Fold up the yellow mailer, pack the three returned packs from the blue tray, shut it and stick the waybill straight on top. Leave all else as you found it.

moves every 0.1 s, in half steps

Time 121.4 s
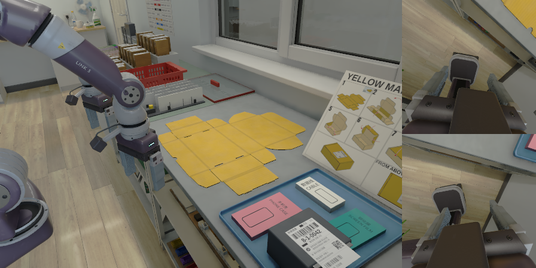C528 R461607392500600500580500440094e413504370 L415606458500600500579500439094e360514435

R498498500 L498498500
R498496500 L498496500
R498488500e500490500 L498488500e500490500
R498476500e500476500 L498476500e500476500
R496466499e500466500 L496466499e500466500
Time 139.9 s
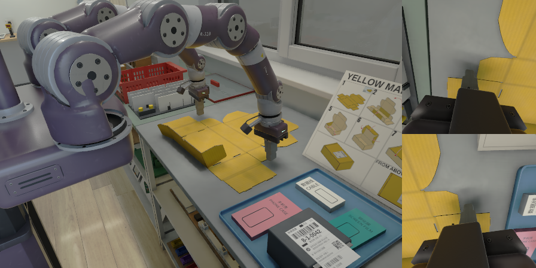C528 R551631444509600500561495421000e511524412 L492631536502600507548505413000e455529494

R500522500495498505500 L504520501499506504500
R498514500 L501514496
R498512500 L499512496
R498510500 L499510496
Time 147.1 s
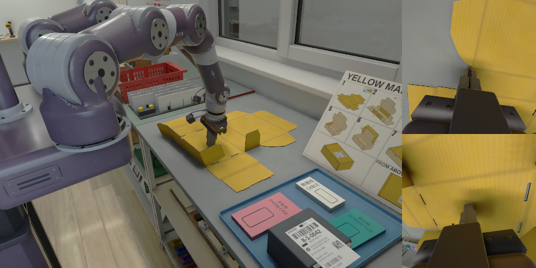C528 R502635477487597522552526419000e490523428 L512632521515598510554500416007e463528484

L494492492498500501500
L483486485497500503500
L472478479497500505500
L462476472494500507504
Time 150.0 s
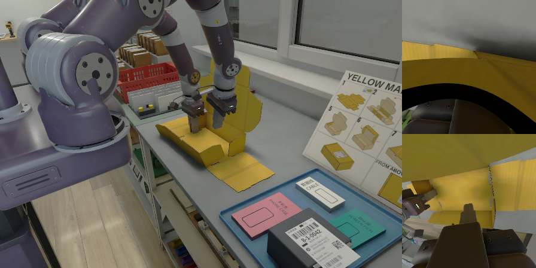C528 R510608460485596525552529420000e496496416 L486636504500600500554500416007e460518484

R554502406
R552506406500498502500
R552504406
R552504406501500502500
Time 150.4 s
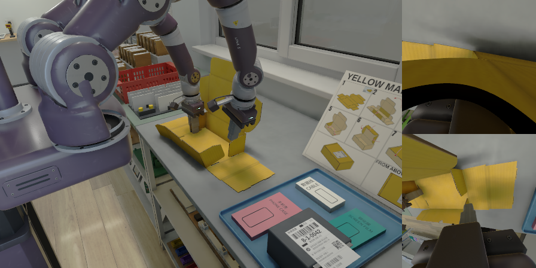C528 R520609443484595526552530420000e506494404 L486636504500600500554500416007e460518484

R552504406
R552506406
R551514410500498500500 L500516498495502497500
R548526417502498500500 L500516498487502493500
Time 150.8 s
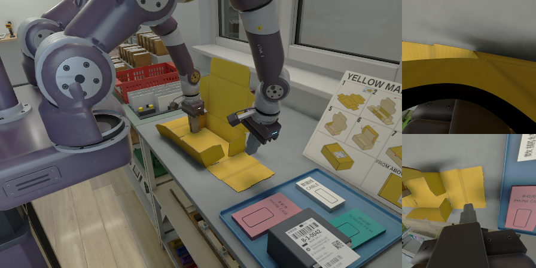C528 R532611421483595527552532421000e515495391 L486636504501600499554499416007e459518484

R530556446 L500516498484502490500
R510582478500500500500 L500516498484502490500
R498590501500500500500 L500516498490500491500
R491580510500500500500
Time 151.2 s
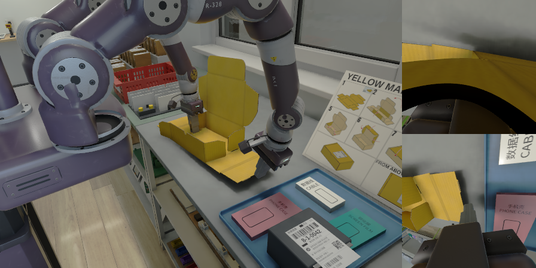C528 R536626414481594528552534422000e522508387 L486636504506599491554489416007e457518487

R484548523
R477508533
R480458530493500494500
R482422524488500491500
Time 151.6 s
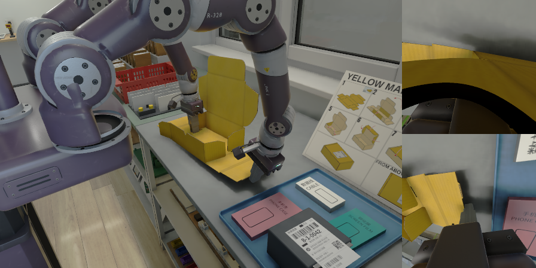C528 R533631418482594528552533421000e520510392 L486636504505600492554490416007e457518487

R478410532
R474416537 L499516496493502494500
R473424543498498501500
R469430548496498499500
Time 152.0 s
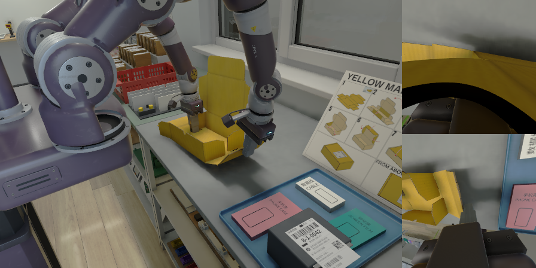C528 R528610425486596522553527420000e511493396 L486636505505599491554490416007e457518487

R463438557497500497500
R458446562495500497500
R454458569493500496500
R451470574495498497500
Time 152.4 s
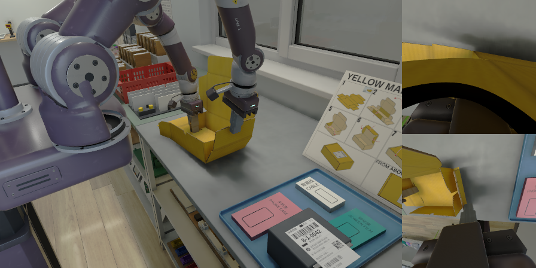C528 R520599438489598518554521419000e500484403 L486636505506599491554490416007e457518487

R448484576495498497500
R451498572494500499540
R467524549500500500540
R484550525507500504540
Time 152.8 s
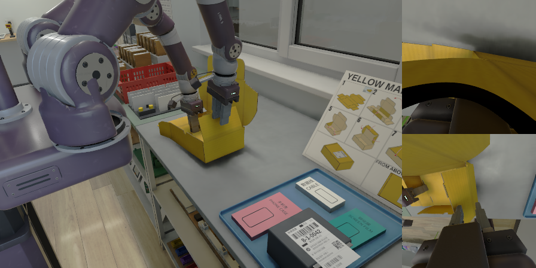C528 R510599452490598515555517418040e492486412 L486636505506599491553489416007e457518487

R497570503514500510538 L501516494499500498500
R504578493516500510511 L501516494499500498500
R503572495502500500500 L501516494499500498500
R498562500486500490484 L499516496498500500500
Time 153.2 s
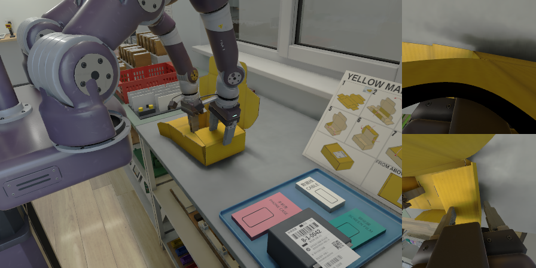C528 R510613452485596522553527420067e498498415 L486636505504600494554493416007e458518486

R497566503479500484500 L499516496502500500500
R498578500477500484492 L499516496503500503500
R499576496477500486500 L499516496501500502500
R501564494477500486495 L499516496501500502500
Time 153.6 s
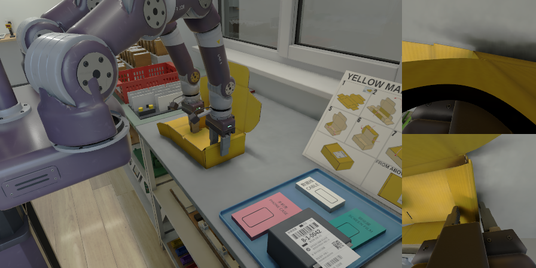C528 R509628453496600506555507417048e495510423 L486636505501600500554499416007e460518484

R506532491483500487500
R508520484488500491490
R511518480489500493490 L501516496500502500500
R512514478489498493490
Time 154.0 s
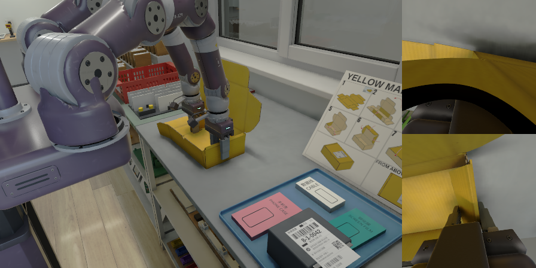C528 R510631453502600498555497417041e492513425 L486636505501600500554500416007e460518484

R512512478491498496490 L499512496
R509510480492500498490 L499508498
R505508481494500499490
R502506484494498499490
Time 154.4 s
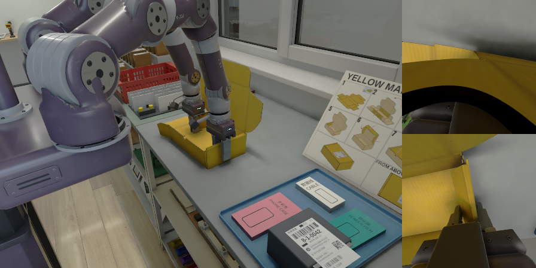C528 R512631451503600497555496417035e493513425 L487636504500600500554500416007e460517484

R501506486492498498490
R501504486492500498490
R501504488494500499490
R501504488494500499490
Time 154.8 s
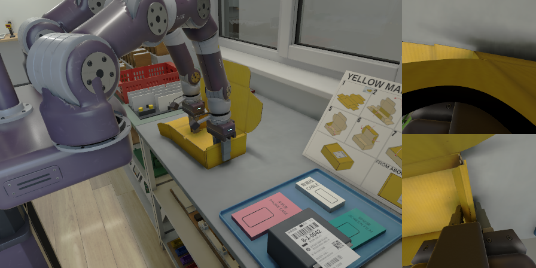C528 R512632451503600497555496417031e493513425 L487636504501600500554500416007e460517484

R499504489494500499490
R499502489494500499490
R498502491494498499490
R500502494495498497490
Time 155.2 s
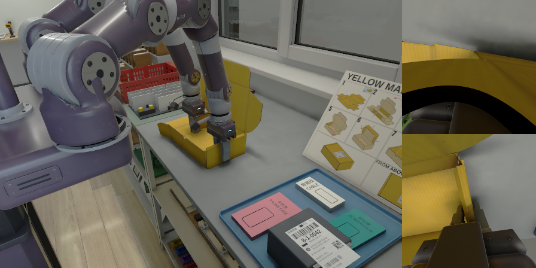C528 R512632450503600497555496417026e493513425 L487636504501600500553500415007e460517484

R500502494495500497490
R499502496494500499490
R499502496494498499490 L499506498
R499502496495498497490
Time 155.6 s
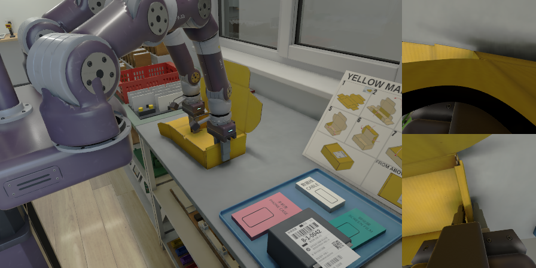C528 R512632450503600497555496417022e493513425 L487636504501600500553500415007e460517484

hold
hold
R496502499494500499490
R496502499494500499491
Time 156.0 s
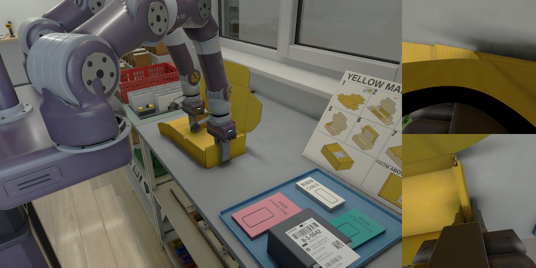C528 R512632449503600497555495417016e493513424 L486636505501600500553500415007e460517484

R498502501494498499492
R498502501494498499492
R498502501497498497493
L499506496
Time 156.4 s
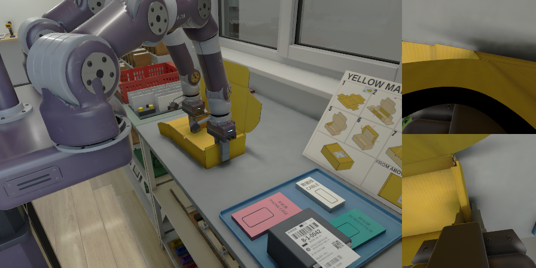C528 R512632449503600496555495417014e493513425 L486636505500600500553500415007e460517484

R498500501
R498498501
R498498501496498499514
hold
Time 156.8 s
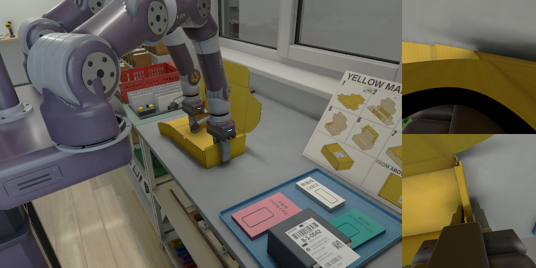C528 R512632450503600496555495417029e493513425 L486636505500600500553500415007e460517484

R500500498
hold
R501502496
hold
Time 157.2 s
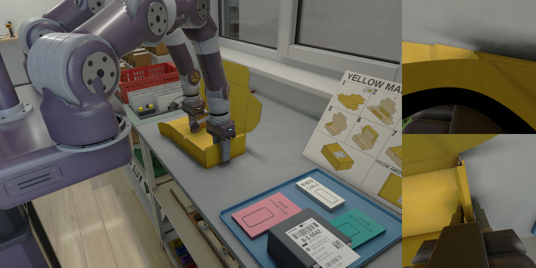C528 R512632450504600495556493417029e493513425 L486636505500600500553500415007e460517484

R500502498
R500500498500500500472
hold
R500500500500500498500
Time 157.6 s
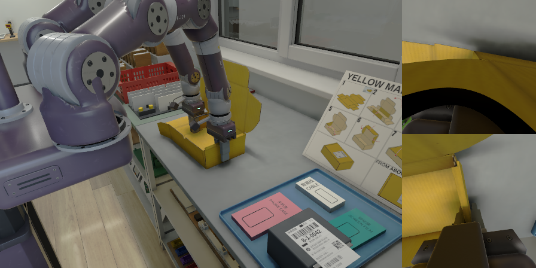C528 R512632449503600495555494417015e493513425 L486636505500600500553500415007e460517484

hold
R498500501
hold
hold
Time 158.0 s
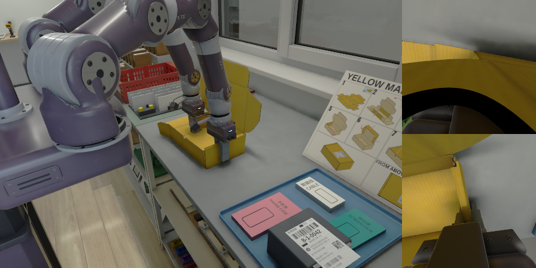C528 R512632449503600496555495417014e493513425 L486636505500600500553500415007e460517484

hold
R497498503503498503500 L499500496
R497496503509498506500 L499496496500498500517
L501494496
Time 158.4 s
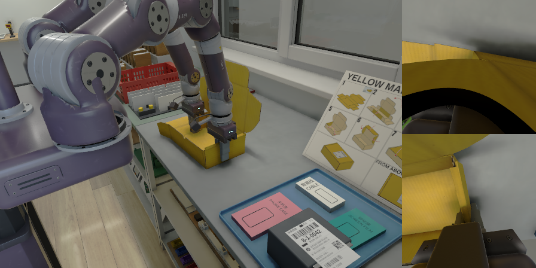C528 R512632450500600499555499417013e494512424 L486636505500600500554500416018e460517484

L501496496500500500500
hold
L499490498
L499454498
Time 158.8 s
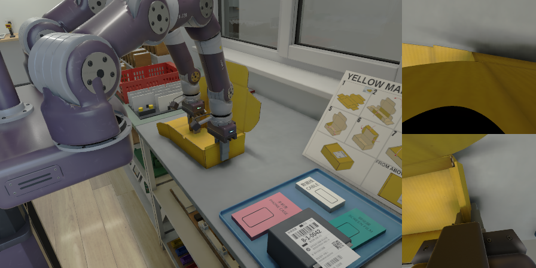C528 R512632450500600499556499417013e494512424 L486635504500600500554500416024e460516483

L497416497500500500495
L487396493
R501498494 L475398484500500500494
R518498478 L460426453500498500500
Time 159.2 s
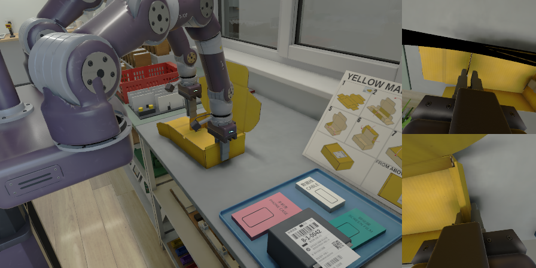C528 R512632450500600499556499417013e495512424 L484615503501600500553500416013e455498480

R535498459 L447464423500498500496
R544498449502502500500 L441488407
R546498448 L440500403500500500493
R544498447 L442512403
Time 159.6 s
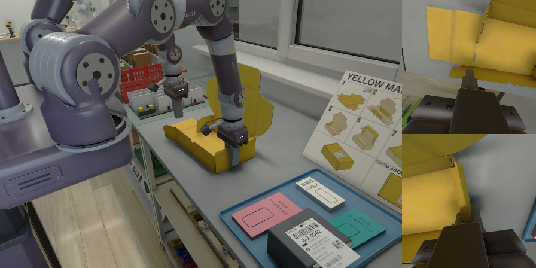C528 R521632440500600500555500417013e502511418 L472611485502600501554500416000e452488471

R541498451 L443526407
R526504469 L452552428500500500500
R509510490 L465578452500498498500
L488586481
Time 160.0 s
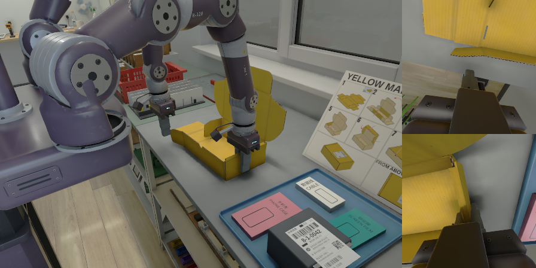C528 R527632434500600500555500417013e507511413 L462622470502600502555500416000e456495466

R498510500 L509580504
L523548532
L531516557
L545500567
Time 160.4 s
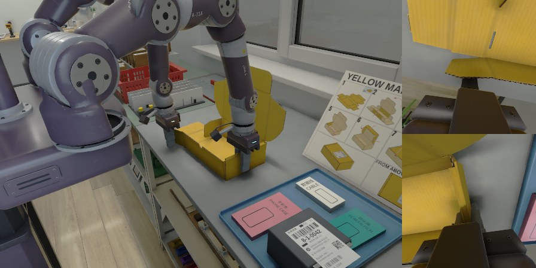C528 R527632434500600500555500417013e507511413 L466633476503600501555500417000e459506472

L560498564
L580496536
L594496503
R497508497500498500500 L587496466
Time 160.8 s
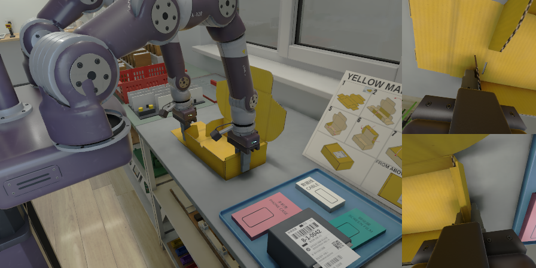C528 R527632434500600500554500416013e507512413 L483633484503600501555500416000e462509472

L562498441500500498500
L532498438
L510498443
L497498454
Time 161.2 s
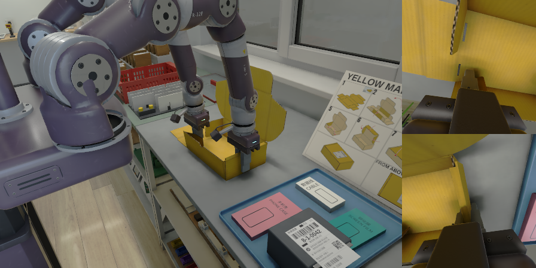C528 R527632434500600500555500416013e506511413 L491633473503600502555500416000e467510463

L492500467498500500500
L494500484
hold
L499498498
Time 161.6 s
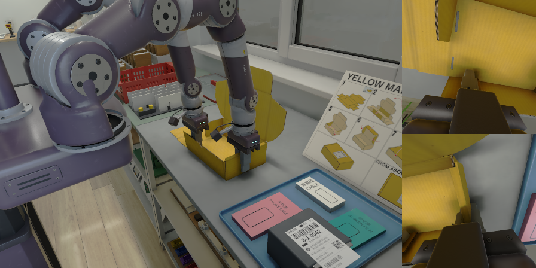C528 R527632434500600500555500416013e506511413 L490633468503600501555499417000e468509460

hold
hold
hold
R496512499 L508460510
R496514499 L517420521
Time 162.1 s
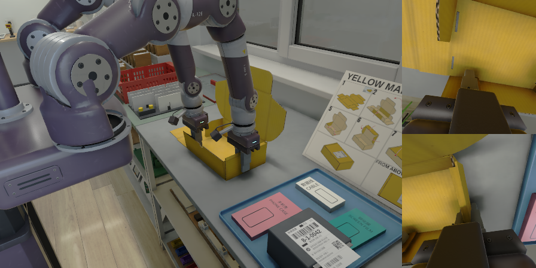C528 R527632434500600500555500416013e506511413 L491630469503600501555499416000e467507460

L522404526
L517410533
L496432557498500500500
L473460576496500499500
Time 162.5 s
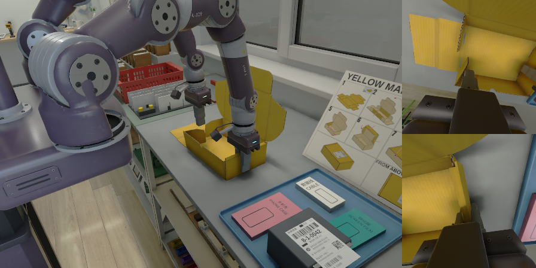C528 R527632434500600500555500416013e507512413 L493612477504600501555498416000e461493464

L458484586492500498500
L451496589491500496500
L449502588489500493500
L449502588489502495500
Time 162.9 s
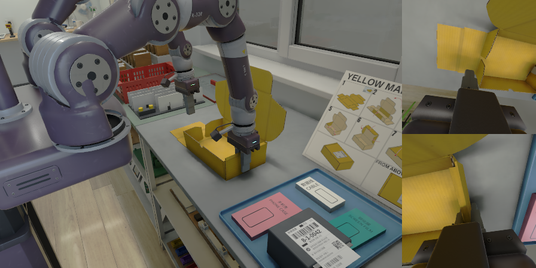C528 R527632434501600500555500416013e507512413 L484610496508599493555490417000e452493478

L449502588489502495500
L448504586489500495500
R497514497505500505500 L450514584487500493500
R497514497510500509500 L457530574487500493500
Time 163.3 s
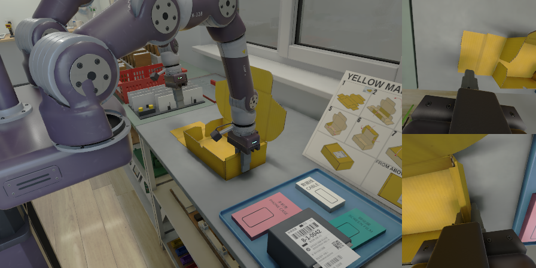C528 R527632434500600502555502416013e507512413 L473612514513598483553479418000e442499492

R497514497512500509500 L475558543489500495500
R497514497512500509500 L493580513489500495500
L503586495489500493500
L509574488491500494500
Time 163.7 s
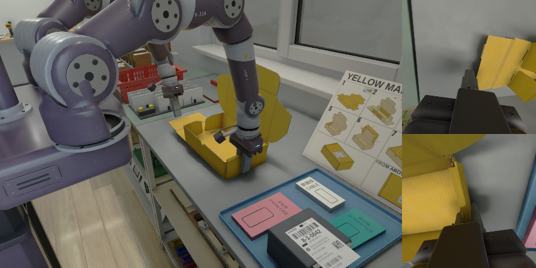C528 R527632434494599510554511417013e510512409 L470627520517595473551468420000e439516501

R497514497 L515542475495500497500
L522508462500500498500
L523458467509500504500
L517422471512500509500
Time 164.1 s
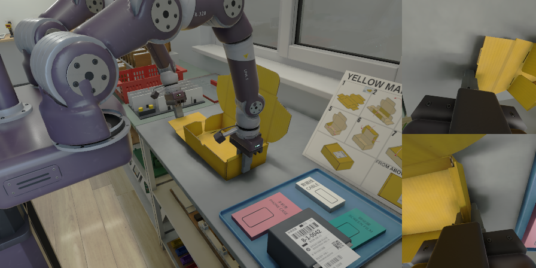C528 R527632434495599509555511417013e510512410 L473629515517595474551468420000e442516499

L518412467509500506500
L519414464
L525422457
L531430452501502502500
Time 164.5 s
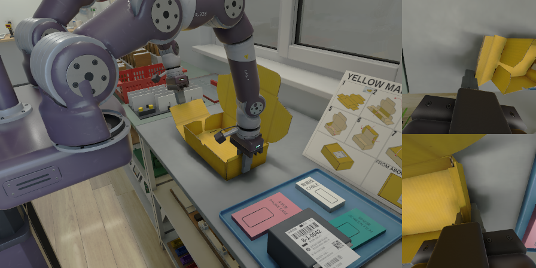C528 R527632434494599510555512417013e510512409 L477611508515596478552473419000e444498490

R494514499500500500500 L537438443503502505500
L541446434505500505500
L545458429505500503500
L548468423505500503500
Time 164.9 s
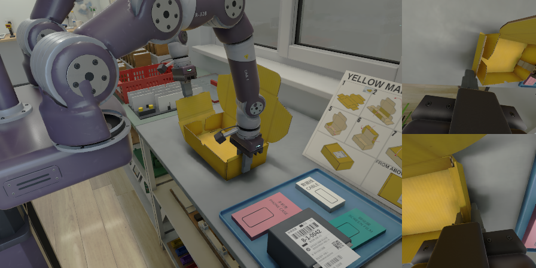C528 R527632434494599510555512417013e510512409 L484601497512597481553478418000e448487479

L548482421505500503500
L546496425503500503540
L532524448498502500540
L516550475493502496540
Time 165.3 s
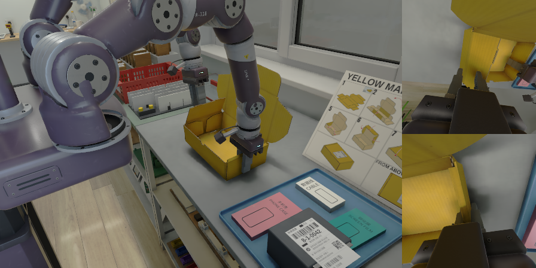C528 R527632434494599511555512417013e510512409 L495600481510598485553482417040e454486469

R494514499496500499500 L501572496485500492538
R494514499496500499500 L494580507484500490511
R494514499496500499500 L495572505499500498500
R496514499498500500500 L500562498516500510480
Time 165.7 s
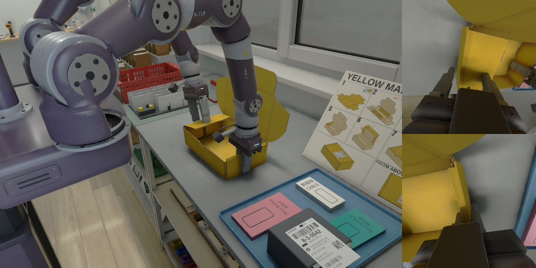C528 R527632434497600507555508417013e509511411 L495613481515596477552473419067e457499474

R495514497496500499500 L504566493523500514500
R495512497494500499500 L501574494525500515493
R494512499494500499500 L498572500523500514500
R494512500496500499500 L498558501521500514495
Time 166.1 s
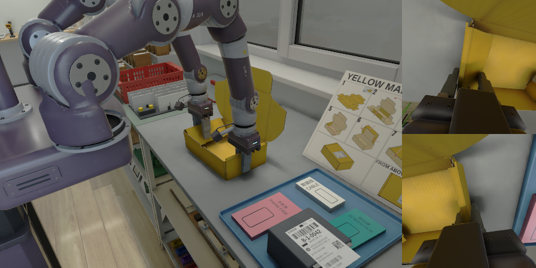C528 R527632434500600501555501416013e507512413 L495627480505600492554491416047e465509470

L497528505518500509500
L491512510513500505487
L490504514509500504500
L493502513509500506490
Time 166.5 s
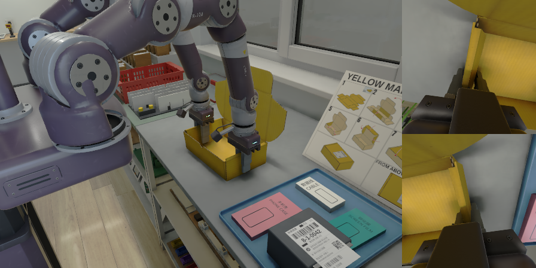C528 R527632433501600500555500416013e507512413 L494633482498600503554504416030e468512467

R494512500 L493500511505500503490
L494502507503500503490
L495502505503500503490
L498502501503500503490
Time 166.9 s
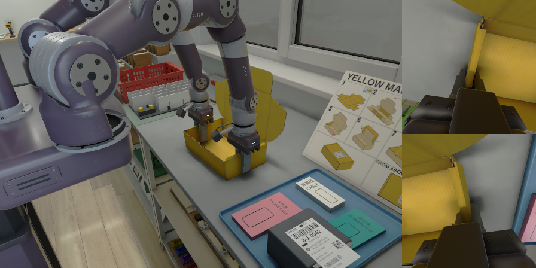C528 R527633434501600500555500416013e507512413 L493633483497600505554505416019e467512468

L498502501503500503490
L498502500503500503492
L500502498503500503492
L500502498503500503493
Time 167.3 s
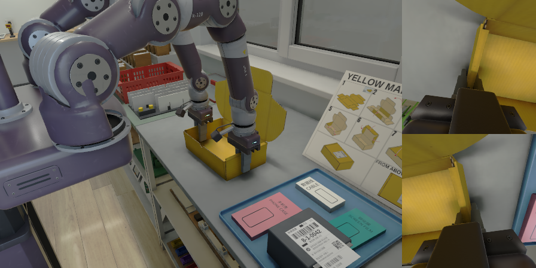C528 R527633434501600500555500416013e507512413 L493632484497600504554505416014e467512468

R494512500498500500500
R494510499492500498500 L500508500
R497510495487498493500 L498514500
R497514495 L498520500
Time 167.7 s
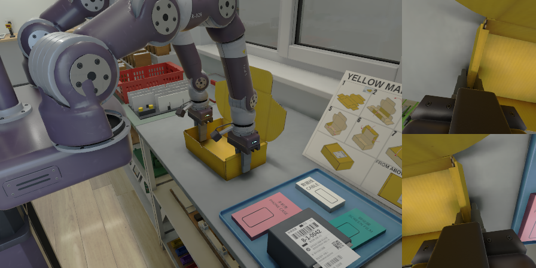C528 R527633433502600498555497416014e506512414 L493632484497600504554505416014e467512468

R497520497 L498524500
R497524497 L498530500
R497530497 L498532500
R495530497492500498500 L498528500
